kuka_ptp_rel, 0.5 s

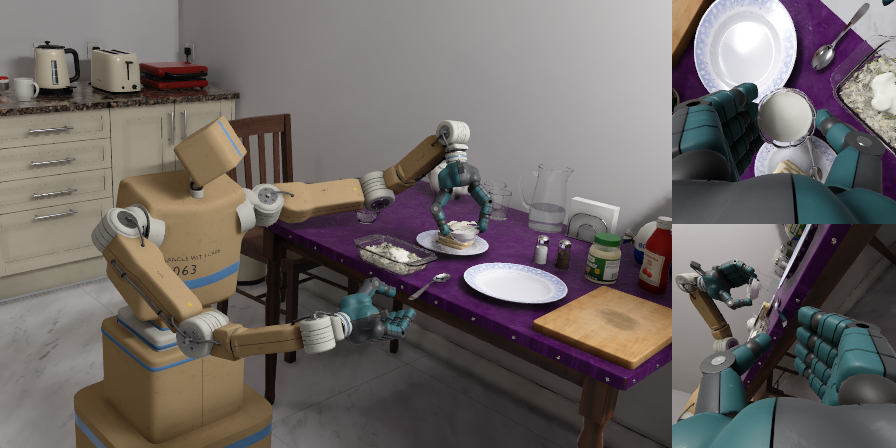R joints 74 1 60 -90 75 -95, 696 215 -5, -8 100 -3, 46 1 -89, 36, tips 0 -32 180, 43 30 183, 14 30 183, -14 30 183, -43 30 183. L joints 70 86 70 -97 110 -135, 631 568 123, 42 -16 -90, -68 -70 -19, 77, tips 0 57 180, 43 -46 184, 14 -46 184, -14 -46 184, -43 -46 184. Torso joints 114. Camera 1826 -1061 765, -69 65 -32, 67 74 6

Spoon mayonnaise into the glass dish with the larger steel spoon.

R: PTP_REL {A1 3.05, A2 -3.78, A3 -5.45, A4 -1.91, A5 -2.94, A6 -2.58}
R: GRIP(25.5)
R: SET_thumb({thumb_x 0.0, thumb_y 3.1, thumb_z -0.3})
R: SET_index({index_x 0.0, index_y -2.8, index_z -0.6})
R: SET_middle({middle_x 0.0, middle_y -2.8, middle_z -0.6})
R: SET_ring({ring_x 0.0, ring_y -2.8, ring_z -0.6})
R: SET_little({little_x 0.0, little_y -2.8, little_z -0.6})
L: PTP_REL {A1 0.01, A2 0.00, A3 0.05, A4 0.00, A5 0.02, A6 0.05}
L: GRIP(62.4)
